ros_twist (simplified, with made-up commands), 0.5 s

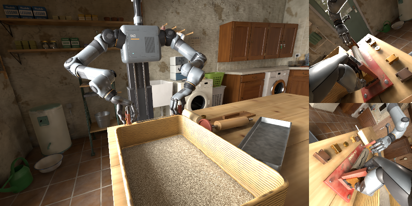R 485 -213 892, 32 1 -95, -3 100 0, 18, tips 17 30 123, 25 64 125, 6 65 125, -14 59 121. L 490 68 891, 0 -1 -100, 0 100 -1, 18, tips 16 -30 123, 25 -65 125, 6 -66 125, -14 -61 121. Base. Camera 1149 -297 1163, -91 31 -28, 34 94 -6

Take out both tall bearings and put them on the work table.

right_twist: {linear: {x: 0.000, y: 0.000, z: 0.142}, angular: {x: 0.00, y: 0.00, z: -0.01}}
right_gripper: {position: 0.004}
right_thumb: {thumb_x: 0.000, thumb_y: 0.000, thumb_z: 0.000}
right_index: {index_x: 0.000, index_y: 0.000, index_z: 0.000}
right_middle: {middle_x: 0.000, middle_y: 0.000, middle_z: 0.000}
right_ring: {ring_x: 0.000, ring_y: 0.003, ring_z: 0.001}
left_twist: {linear: {x: 0.000, y: 0.002, z: 0.145}, angular: {x: 0.00, y: 0.00, z: 0.00}}
left_gripper: {position: 0.004}
left_thumb: {thumb_x: 0.000, thumb_y: 0.000, thumb_z: 0.000}
left_index: {index_x: 0.000, index_y: 0.000, index_z: 0.000}
left_middle: {middle_x: 0.000, middle_y: 0.000, middle_z: 0.000}
left_ring: {ring_x: 0.000, ring_y: 0.004, ring_z: -0.001}
cmd_vel: {linear: {x: 0.000, y: 0.000}, angular: {z: 0.000}}
